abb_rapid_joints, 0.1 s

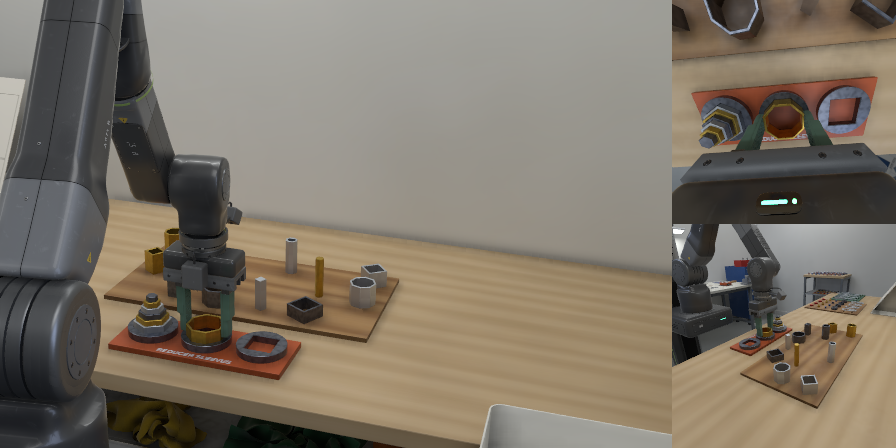R joints -9 44 102 0 34 9, 489 3 838, 0 0 -100, 0 -100 0, 54. Torso joints 461. Base. Camera -599 -496 1476, 90 25 -37, 28 -96 3
MoveAbsJ [-9.1,43.6,102.0,0.1,34.1,9.1], vmax, fine, tool0;
g_MoveTo 54.2;
Set_torso [461.3];
Set_base [0.0,0.0,0.0];

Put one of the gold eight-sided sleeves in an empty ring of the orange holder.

MoveAbsJ [-9.2,44.7,102.0,0.1,33.1,9.1], vmax, fine, tool0;
g_MoveTo 44.4;
